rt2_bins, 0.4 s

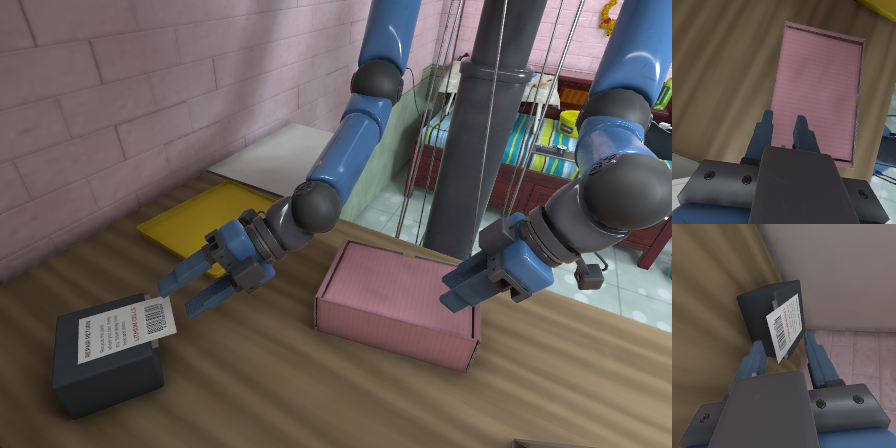R 713 -344 900, 67 -61 -43, 32 -28 90, 50. L 589 5 936, 3 -57 -82, -100 -6 0, 28. Base. Camera 992 -31 1300, -77 -26 -58, -35 93 5

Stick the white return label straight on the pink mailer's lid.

0 138 119 121 127 126 130 118 128 128 128 128 128 128 178 128 128 128
